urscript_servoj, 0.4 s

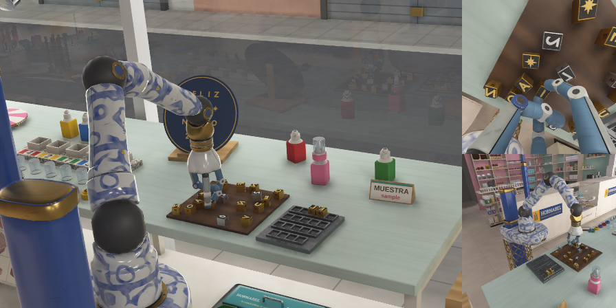R joints -37 39 -44 101 33 54 69, 526 41 34, 0 0 -100, 0 -100 0, 28, tips 0 28 103, 17 8 148, -17 8 148. Torso joints 528. Base. Camera -1085 -830 938, 83 41 -39, 41 -91 -9
servoj([-0.6482, 0.6783, -0.7657, 1.7683, 0.5768, 0.9365, 1.2096])
rq_move(204)
set_thumb([0.000, 0.028, 0.103])
set_index([0.017, 0.008, 0.148])
set_middle([-0.017, 0.008, 0.148])
set_torso([0.528])
set_base([0.000, 0.000, 0.0000])

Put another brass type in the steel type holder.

servoj([-0.6574, 0.6551, -0.7811, 1.7593, 0.5565, 0.9647, 1.2224])
rq_move(231)
set_thumb([0.000, 0.028, 0.102])
set_index([0.001, 0.007, 0.141])
set_middle([0.000, 0.006, 0.140])
